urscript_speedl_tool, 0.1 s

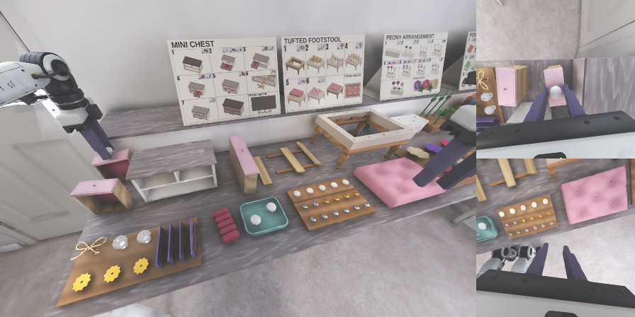R 441 278 231, 0 100 1, 99 0 -15, 38. L -452 350 423, 0 100 0, -37 0 93, 39. Base. Head 0 42. Camera 491, 0 67 74, 100 0 0

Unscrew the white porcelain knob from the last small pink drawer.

speedl(in_tool([0.000, 0.000, 0.000, 0.00, 0.00, 0.00]), a=5) # right
rq_move(179) # right
speedl(in_tool([0.000, 0.000, 0.000, 0.00, 0.04, 2.09]), a=5) # left
rq_move(177) # left
set_base([0.000, 0.000, 0.00])
set_head([0.00, 0.00])
